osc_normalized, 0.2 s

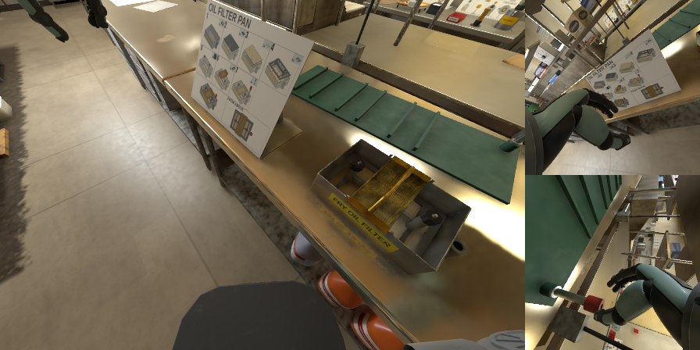R 499 -766 1044, 17 -69 -71, 97 23 2, 44, tips 13 12 105, 20 68 106, 5 68 105. L 483 212 1208, 0 0 -100, -91 41 0, 40, tips 13 -13 105, 20 -66 105, 5 -65 105. Base. Camera 178 -7 1287, 56 -5 -83, -6 -100 1

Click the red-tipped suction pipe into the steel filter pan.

[-0.005, -0.004, 0.000, 0.009, 0.005, -0.009, -0.08, 0.000, 0.000, 0.000, 0.000, 0.000, 0.000, 0.000, 0.000, 0.000, 0.000, 0.000, 0.000, 0.000, 0.000, 0.000, 0.01, 0.000, 0.000, 0.000, 0.000, 0.000, 0.000, 0.000, 0.000, 0.000, 0.000, 0.000, 0.000]
